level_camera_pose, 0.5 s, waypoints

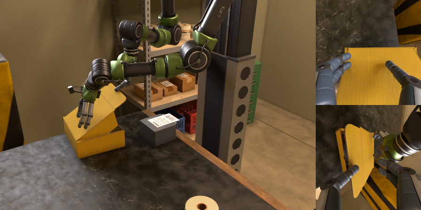R -188 526 1266, -56 74 -36, -63 -67 -40, 43, tips 0 -31 146, 12 30 147, -12 30 147. L -305 632 1166, -34 93 -17, -37 4 93, 80, tips 0 49 145, 12 -48 147, -12 -48 147. Base. Camera 1612, 0 44 90, 100 0 0
R453632567444574464437433460043t500500500i500500500m500500500 L424658541466593483463504593080t500500500i500500500m500500500 B500500500

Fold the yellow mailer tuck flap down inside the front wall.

R453632567444574464438433460044 L425660542466593483463504593080
